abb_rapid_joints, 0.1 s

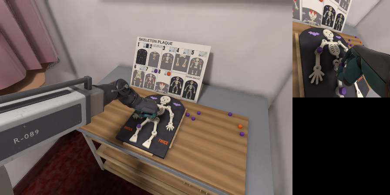R joints -12 71 38 -34 -47 60, 630 56 818, -1 -1 -100, 87 -50 0, 0, tips 18 34 104, 18 62 104, 7 35 82, -9 30 74, -18 31 66. Torso joints 691. Base. Camera 297 -323 1382, 49 57 -66, 72 -69 -6
MoveAbsJ [-11.7,70.6,38.2,-33.6,-46.7,59.8], vmax, fine, tool0;
g_MoveTo 0.0;
Set_thumb [17.6,33.6,103.7];
Set_index [18.4,62.0,104.1];
Set_middle [6.8,34.7,81.7];
Set_ring [-8.6,30.1,73.8];
Set_little [-17.7,30.9,66.0];
Set_torso [690.9];
Set_base [0.0,0.0,0.0];

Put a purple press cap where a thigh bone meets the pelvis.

MoveAbsJ [-11.7,70.4,38.4,-33.6,-46.4,59.7], vmax, fine, tool0;
Set_thumb [17.5,33.6,102.9];
Set_index [18.4,61.0,103.3];
Set_middle [6.7,34.4,82.1];
Set_ring [-8.8,30.0,72.8];
Set_little [-17.4,31.2,66.8];
